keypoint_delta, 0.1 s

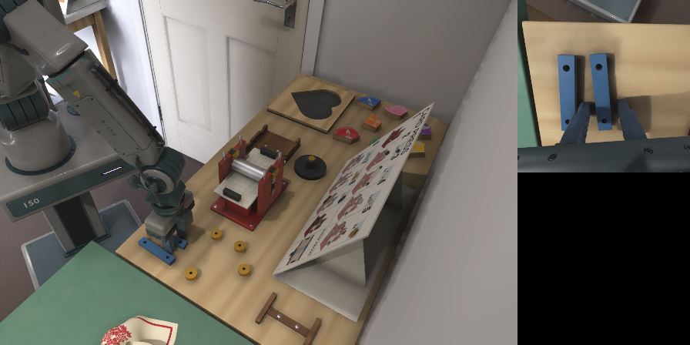R -163 741 508, -1 100 0, 43 0 90, 36. Base. Camera 753, 2 71 70, 100 -3 0

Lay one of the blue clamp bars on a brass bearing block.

R500500500516500533485500467 B500500500
